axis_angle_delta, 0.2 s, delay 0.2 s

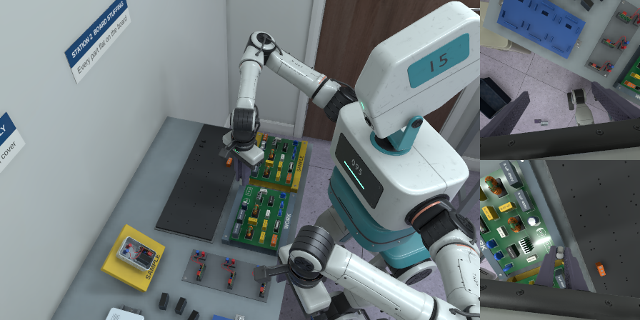R 384 -215 58, 0 -1 -100, 41 -91 1, 17. L 436 251 190, 0 0 -100, 0 -100 0, 128. Base. Camera 659 508 1040, -23 -62 -75, -94 34 0

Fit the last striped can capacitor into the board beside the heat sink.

right position: 0.5 5.1 -1.2; rotation: 0.01 0.00 1.00 29.3; gripper: 1.2
left position: 0.0 0.0 0.0; rotation: -0.99 0.13 0.03 0.1
base: 0.0 0.0 0.0
